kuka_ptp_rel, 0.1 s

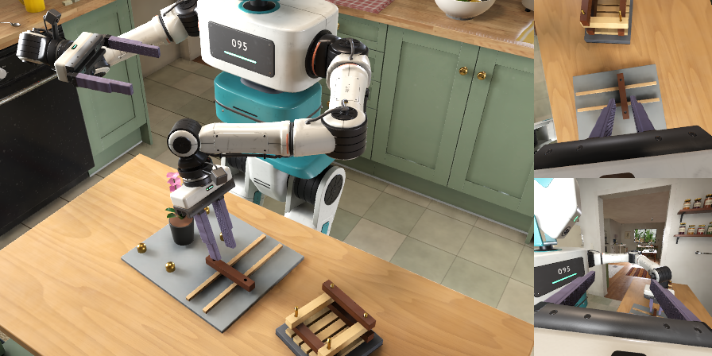R joints 64 37 -36 89 -36 82 -47, 412 -53 382, -37 93 -7, 93 35 -13, 128. L joints 92 33 -94 91 -98 102 144, 501 230 90, 1 30 -96, 100 -5 -1, 35. Torso joints 395. Base. Camera 1130 837 952, -62 -48 -61, -61 80 -1

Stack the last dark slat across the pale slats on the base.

L: PTP_REL {A1 -0.01, A2 0.23, A3 0.09, A4 0.12, A5 0.09, A6 -0.08, A7 0.09}
